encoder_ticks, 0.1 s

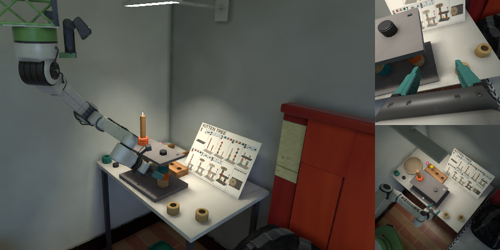R joints -62 53 121 116 7 -82 90, 767 -20 903, 74 21 -64, 28 -96 0, 82. Torso joints 594. Base. Camera 426 -1164 1541, 38 87 -31, 92 -39 4
1348,2647,3420,3369,2129,1120,3072,82,594,0,0,2048

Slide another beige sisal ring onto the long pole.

1412,2626,3421,3268,2146,1232,3078,82,594,0,0,2048
